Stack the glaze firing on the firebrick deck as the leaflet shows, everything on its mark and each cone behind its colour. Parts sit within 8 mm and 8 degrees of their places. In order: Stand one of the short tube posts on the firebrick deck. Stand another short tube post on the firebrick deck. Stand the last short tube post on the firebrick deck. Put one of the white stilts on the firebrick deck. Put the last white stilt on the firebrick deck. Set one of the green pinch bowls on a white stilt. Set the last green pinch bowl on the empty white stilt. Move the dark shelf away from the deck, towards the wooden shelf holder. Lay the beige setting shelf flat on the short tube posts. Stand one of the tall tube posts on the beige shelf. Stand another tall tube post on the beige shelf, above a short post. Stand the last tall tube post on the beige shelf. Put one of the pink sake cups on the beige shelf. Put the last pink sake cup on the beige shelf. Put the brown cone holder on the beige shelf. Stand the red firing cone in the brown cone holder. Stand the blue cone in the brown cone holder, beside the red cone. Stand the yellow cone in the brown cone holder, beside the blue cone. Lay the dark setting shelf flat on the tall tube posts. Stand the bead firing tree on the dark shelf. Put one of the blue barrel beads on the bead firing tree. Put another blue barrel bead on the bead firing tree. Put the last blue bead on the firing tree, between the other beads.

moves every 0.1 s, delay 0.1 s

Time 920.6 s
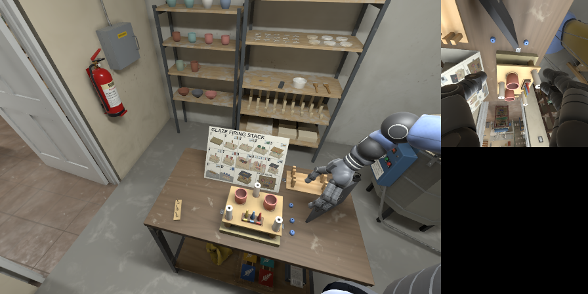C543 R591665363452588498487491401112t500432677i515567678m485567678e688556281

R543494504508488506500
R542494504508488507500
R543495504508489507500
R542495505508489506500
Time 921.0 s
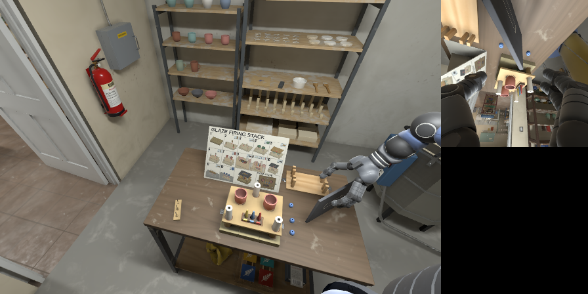C543 R610663365444583499506502400112t500432677i515567678m485567678e690556269

R542496505508489506500e500501495
R541496505509489506500e500500498
R537500504508491506500e500499503
R532504503507492505500e498498507
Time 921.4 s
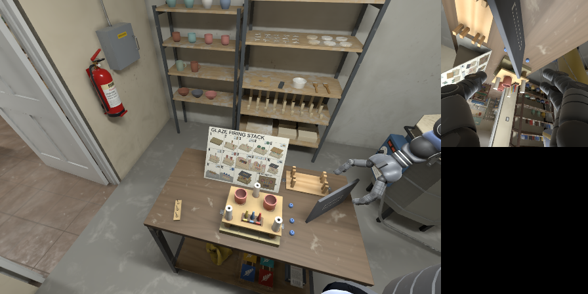C543 R628662368436577499521516404112t500432677i515567678m485567678e691557265

R521509502505494503500e499501511
R511512500503497501500e499499510
R504507500e500500508
hold
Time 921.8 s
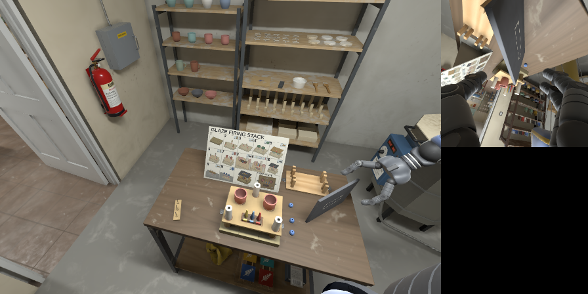C543 R636667369433574499527523407112t500432677i515567678m485567678e690556267

hold
hold
R499499499500500500500t500491500i500490500m500490500
R499499499i500480501m500480501
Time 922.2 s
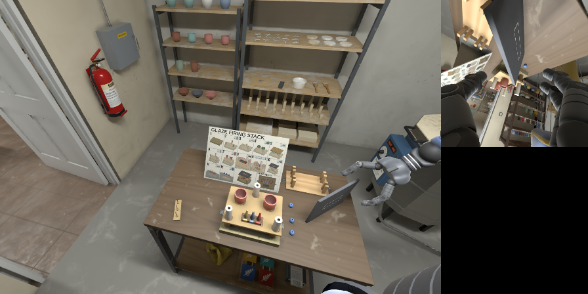C543 R637667369433574500527523406112t500432677i515566678m485566678e691556267

Ri500482501m500482501
Rt500498500i500480499m500480499
Ri500480498m500480498
Ri500480497m500480497
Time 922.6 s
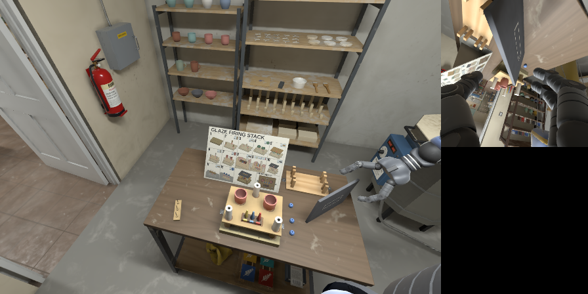C543 R637667369433574499527523406098t500423677i515544679m485544678e690556267

Rt500499500i500481496m500481496
Ri500481495m500481495
Rt500498500i500482494m500482494
Ri500482493m500482493
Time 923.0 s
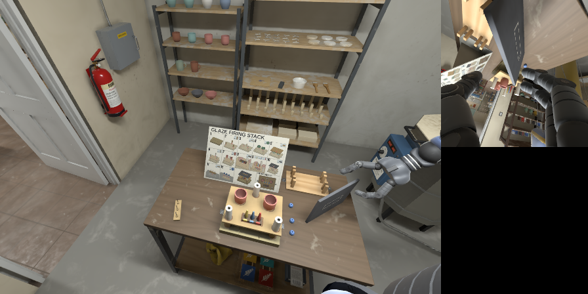C543 R637667369433574499527523406075t500422677i515520674m485520674e690556267

Ri500483492m500483492
Ri500484491m500484491
R499499498i500484490m500484490
R498504499i500485490m500485490
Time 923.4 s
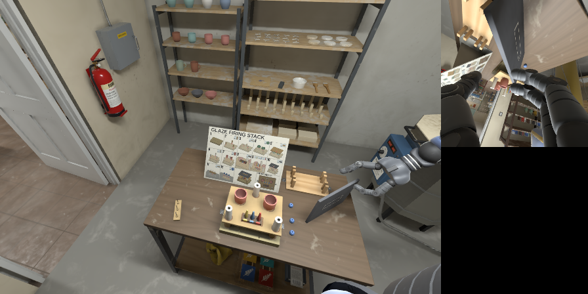C543 R637667369433574499527523406056t500421677i515500664m485500664e690556267

R498510499i500486489m500486489
R498516500
R499520500500499500500t500503499
R499522499
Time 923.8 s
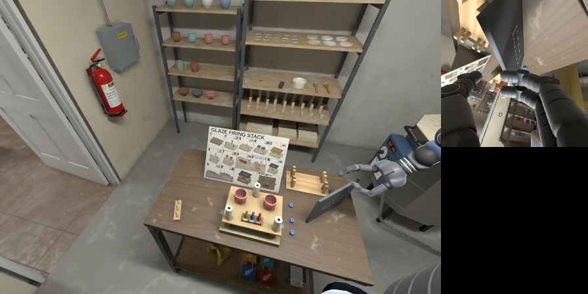C543 R636673370433574499527523406041t500422677i515485653m485485653e690556270

R499522498
R499521498t500503500
R498521499t500502500
R498518500
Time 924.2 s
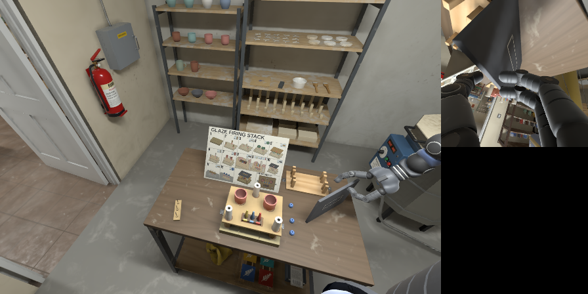C543 R636683369433574498528523407036t500425676i515484652m485484652e689556275

R499516500500501499500t500502500
R499511500
R498507500t500502500
Rt500502500
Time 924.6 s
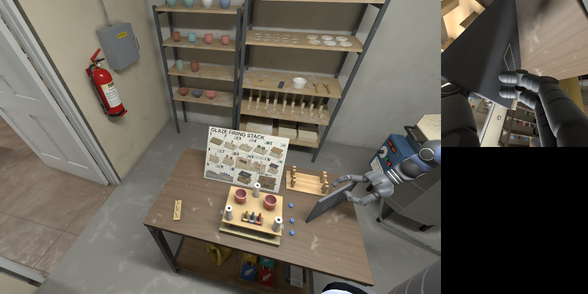C543 R636690370433574498527522406034t500428676i515484652m485484652e688557280

Rt500501499
Rt500501499
Rt500501499
R499499499t500502500
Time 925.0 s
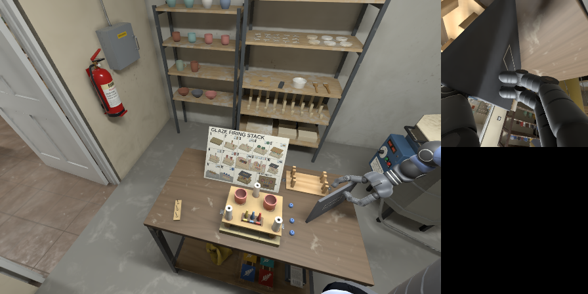C543 R636690370433575498527522406032t500429676i515484652m485484652e688557280

Rt500515502
Rt500526503
Rt500526503
Rt500526501
